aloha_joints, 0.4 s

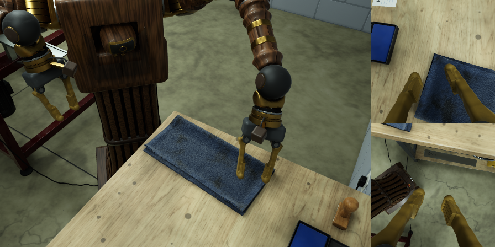R joints 134 42 63 113 -66 -68 23, 444 -148 1047, 20 17 -96, 64 -77 0, 31. L joints 126 16 14 61 -3 -40 -27, 689 257 989, 45 -25 -86, -36 -93 8, 40. Torso joints 339. Camera 1077 12 1596, -68 15 -72, 22 97 0
[2.199, 0.275, 0.242, 1.069, -0.051, -0.692, -0.479, 0.40, 2.337, 0.727, 1.104, 1.970, -1.150, -1.191, 0.408, 0.31, 0.339]

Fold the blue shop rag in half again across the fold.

[2.032, 0.387, 0.436, 0.866, -0.120, -0.937, -1.033, 0.40, 2.428, 1.029, 1.056, 2.047, -1.165, -1.339, 0.224, 0.31, 0.339]
